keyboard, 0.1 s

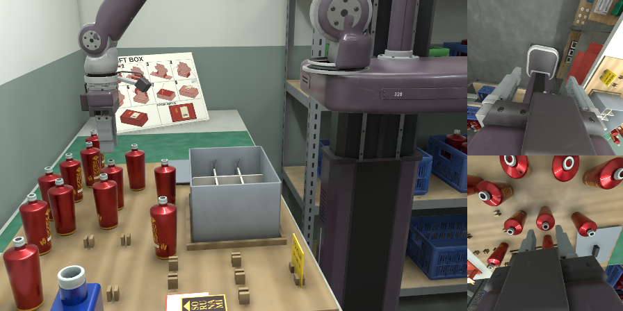R -274 290 913, 0 100 0, -12 0 99, 42. L 438 206 615, 0 100 0, -99 0 -11, 94. Base. Camera 1277, 0 33 94, 100 0 0

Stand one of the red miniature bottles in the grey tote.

R> f9 w1
